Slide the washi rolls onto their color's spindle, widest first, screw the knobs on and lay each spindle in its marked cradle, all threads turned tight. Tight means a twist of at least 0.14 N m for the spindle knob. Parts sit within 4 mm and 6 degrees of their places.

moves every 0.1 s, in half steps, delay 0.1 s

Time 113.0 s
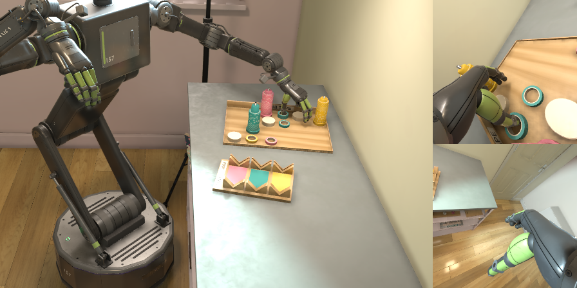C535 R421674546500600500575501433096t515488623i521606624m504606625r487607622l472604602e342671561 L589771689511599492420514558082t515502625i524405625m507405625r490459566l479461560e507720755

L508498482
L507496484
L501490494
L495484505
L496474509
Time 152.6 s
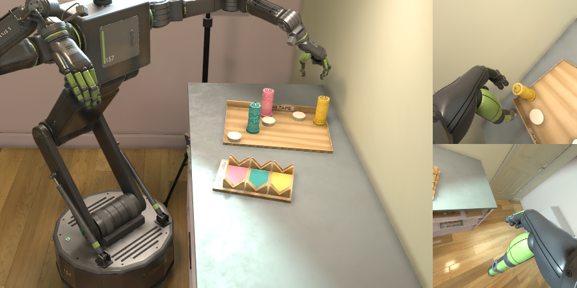C535 R421674546500600500575501433096t515488623i521606624m504606625r487607622l472604602e342671561 L600727690505600506402504519053t515487625i523420626m506419626r490460566l479461559e523677751

L480524519495484505500e489496515
L482524519495486505500e493500512
L485518514495490503500e492496510
L490512509497494503500
L493506506498496500500
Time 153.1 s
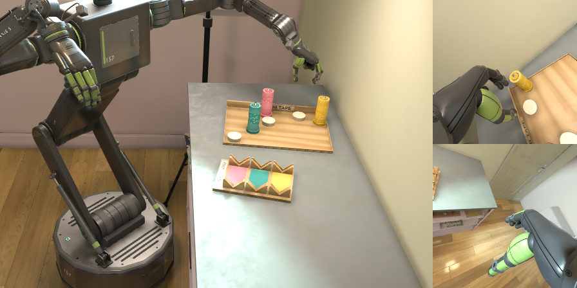C535 R421674546500600500575501433096t515488623i521606624m504606625r487607622l472604602e342671561 L595734695501600501400501504053t515487625i523420626m506419626r490460566l479461559e520676755

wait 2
L498498500
hold
Lt500502500i500498500m500498500
L498510500t500504500i500496500m500496500
L498530500
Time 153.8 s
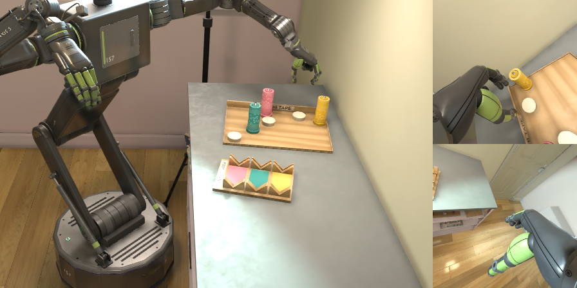C535 R421674546500600500575501433096t515488623i521606624m504606625r487607622l472604602e342671561 L594735695500600500400500503054t515488625i523419626m506418626r490460566l479461559e520676755

L498556499500500502500
L498578499
L500590498
L500592498
L498578500
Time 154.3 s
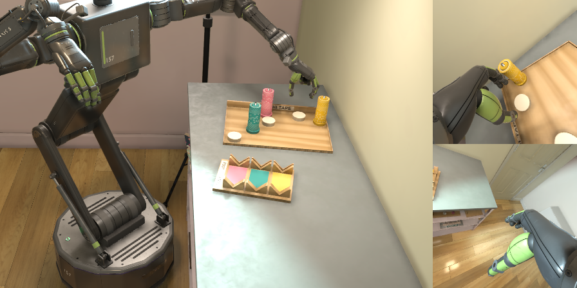C535 R421674546500600500575501433096t515488623i521606624m504606625r487607622l472604602e342671561 L594752695499600500400499503060t515491625i523416626m506416626r490460566l479461559e522679752

L498554500e510508483
L496530501e507502488
hold
hold
hold
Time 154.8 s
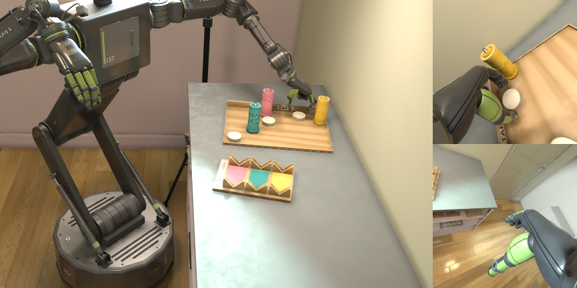C535 R421674546500600501575501433096t515488623i521606624m504606625r487607622l472604602e342671561 L594766695499600500400499503060t515491625i523416626m506416626r490460566l479461559e525681748

L503508503
L505522505
L503528503
L500524502t500494500i500505500m500507500
L499518502t500488500i500511500m500513500
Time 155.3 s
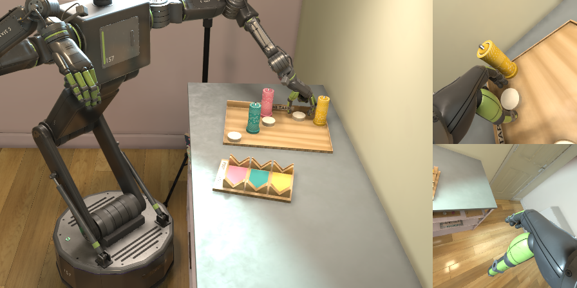C535 R421674546500600500575501433096t515488623i521606624m504606625r487607622l472604602e342671561 L595770696499600500400499503060t515491625i523416626m506416626r490460566l479461559e525683746

L499512502t500488500i500512500m500512499
Lt500496500i500505500m500503499
L499502502t500495499m500504498
Lt501484497i499506499m500509498r500499498l500499498
Lt502473494i499512497m499514496r500500497l501500497
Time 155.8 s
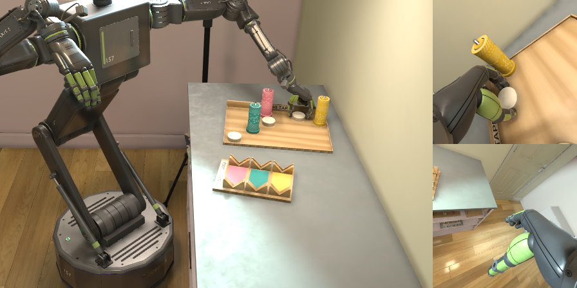C535 R421674546500600501575501433096t515488623i521606624m504606625r487607622l472604602e342671561 L595773696500600500400500503046t515485625i524424626m506424625r490460566l479461559e526684745

Lt502470493i499514497m499515496l501499497
Lt502470493i499515497m500516496r500500497l501499497
Lr500500497
Ll500500498
L499496502t501470492i498513497r500500497l500500498
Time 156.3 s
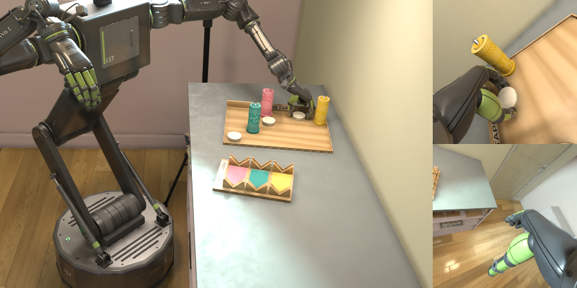C535 R421674546500600501575501433096t515488623i521606624m504606625r487607622l472604602e342671561 L595773696500600500400500503044t516484624i524426625m506425625r490460561l479460555e526684745

L499480502
L500454500m499516495r500499497l500499498
L500424500500498500500
L500404502500496500500
L506400501500486500500t502471493i499514497r499499499l500499499e491474512
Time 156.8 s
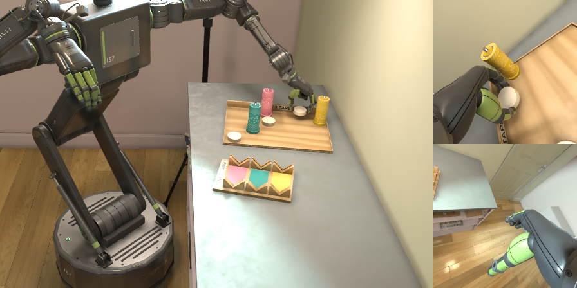C535 R421674546500600501575501433096t515488623i521606624m504606625r487607622l472604602e342671561 L595764696499600500400499502043t515483624i524426625m506424626r491459558l479459552e524682749

L516408498500476500500e503472493
L523434495500470500500
L526464496500466500500t502470492i498514497r500499499
L526478498500464500500
L526484498500464500500
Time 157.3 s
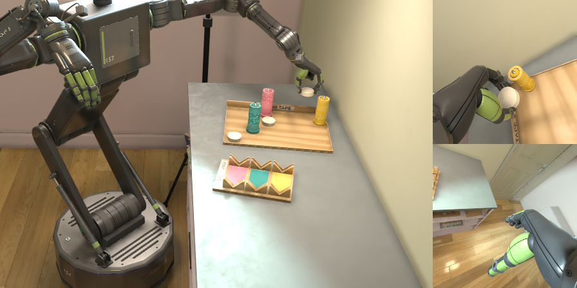C535 R421674546500600500575501433096t515488623i521606624m504606625r487607622l472604602e342671561 L600744695500600500402500480043t515484624i524426625m506425626r490458557l478458551e525676746

L526486498500464500500
L526486498500464500500
L526484498500462500500
L526484498500464500500
L526486498500464500500
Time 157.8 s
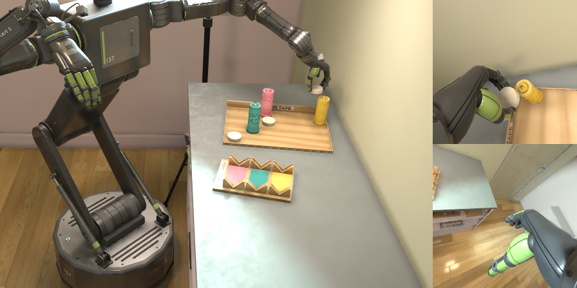C535 R421674546500600500575501433096t515488623i521606624m504606625r487607622l472604602e342671561 L608741695500600500415499447043t515484624i524426625m506424626r490458556l478458551e531675733

L524486498502466500500
L520488497502472500500
L514490499500480500500
L504494501500490500500
L500496502
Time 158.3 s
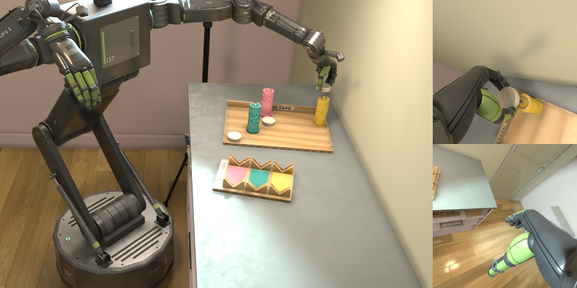C535 R421674546500600501575501433096t515488623i521606624m504606625r487607622l472604602e342671561 L614738694500600500433500426043t515483624i524426625m506424626r490458556l478458551e533676718

hold
hold
L499502486
L500508473
L500512473
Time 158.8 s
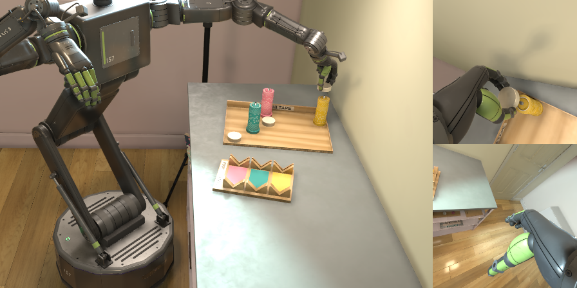C535 R421674546500600500575501433096t515488623i521606624m504606625r487607622l472604602e342671561 L614738693500600500434500425043t515483624i524426625m506424626r490458556l478458551e534676716

L500514484
L499512494
L498512500
L499510502
L498508500
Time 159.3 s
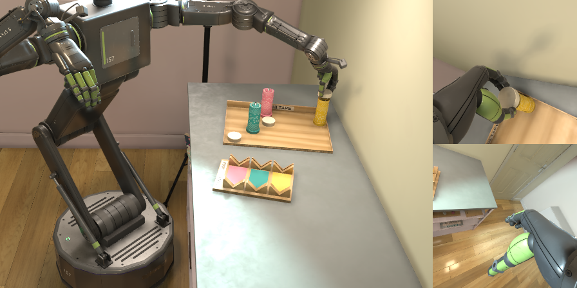C535 R421674546500600501575501433096t515488623i521606624m504606625r487607622l472604602e342671561 L615742689500600500434500425043t515483624i524426625m506424626r490458556l478458551e534679711

hold
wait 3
L499502502
L499504502
Re502498500 L498508500e500498492
L498510500500504500500
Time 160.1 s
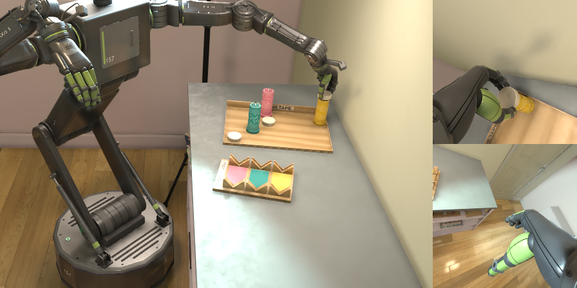C535 R421674546500600501575501433096t515488623i521606624m504606625r487607622l472604602e342671561 L615744688500600500434500425043t515484624i524426625m506425626r490458556l478458551e534680711

L499508502500524500500
L499508502500548500500t502469492i498515497
L499510502500572500500
L499510502500588500500
L497508503500596500500
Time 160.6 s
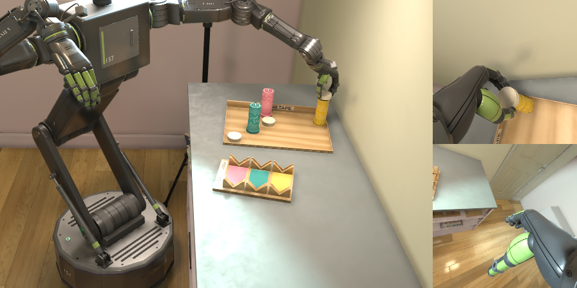C535 R421674546500600501575501433096t515488623i521606624m504606625r487607622l472604602e342671561 L615744688500600500409500458043t515483624i523426625m506425625r490458556l478458551e532678726

L497510503500594500500e484504563
L499510502500584500500
L499508502500576498500
L499508502500570498500
L499508502501568498500
